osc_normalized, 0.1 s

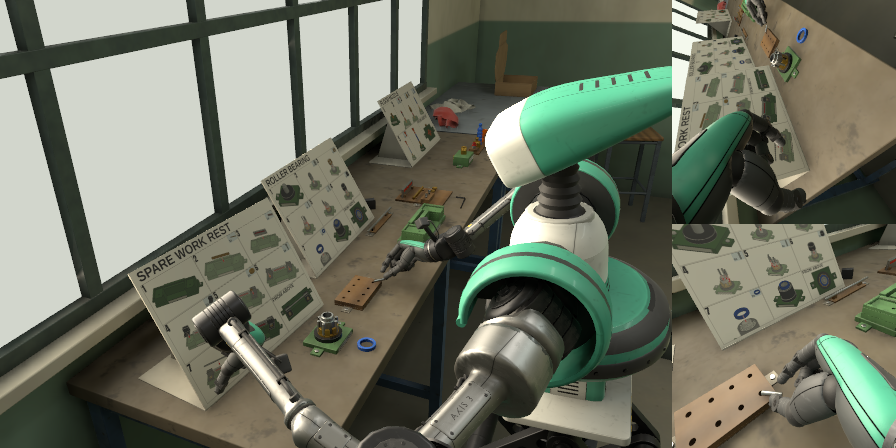R 446 -316 42, 59 40 -70, 60 -80 5, 6, tips 15 32 124, 16 61 125, 6 44 74, -10 40 66, -21 39 59. L 496 283 147, 42 6 -91, -2 100 6, 39, tips 15 -10 125, 15 -83 126, 6 -44 74, -10 -40 66, -22 -39 59. Base. Camera -14 896 782, 40 -81 -42, -90 -43 -3

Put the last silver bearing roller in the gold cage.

[-0.001, 0.001, -0.012, 0.000, 0.000, 0.000, 0.85, 0.000, 0.000, 0.000, 0.000, 0.000, 0.000, 0.000, 0.000, 0.000, 0.000, 0.000, 0.000, 0.000, 0.000, 0.000, 0.000, 0.000, 0.000, 0.000, 0.000, 0.000, 0.20, 0.000, 0.000, 0.000, 0.000, 0.000, 0.000, 0.000, 0.000, 0.000, 0.000, 0.000, 0.000, 0.000, 0.000, 0.000, 0.000, 0.000, 0.000]
